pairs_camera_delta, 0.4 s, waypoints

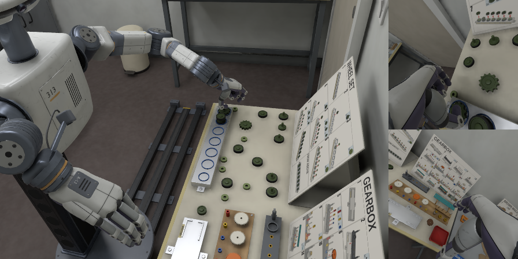R -150 170 636, 9 74 67, 96 11 -26, 96, tips 15 -12 123, 21 106 124, 4 106 125, -13 107 122, -28 104 102. L 146 -91 1309, 9 74 67, -86 40 -33, 28, tips 16 -17 108, 16 -77 108, 6 -43 70, -10 -40 62, -21 -39 57. Base. Camera 872, -9 -74 -67

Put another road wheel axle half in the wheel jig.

R: position x=+0 y=+0 z=+0 | L: position x=+96 y=+9 z=-11 rotation rx=+0.1 ry=+0.4 rz=+0.3 grip=-6 thumb thumb_x=+1 thumb_y=-4 thumb_z=-1 index index_x=+1 index_y=+4 index_z=-1 middle middle_x=+0 middle_y=-1 middle_z=+4 ring ring_x=+0 ring_y=+0 ring_z=+2 little little_x=+1 little_y=-1 little_z=+2 | base forward=+0 left=+0 turn_left=+0.0
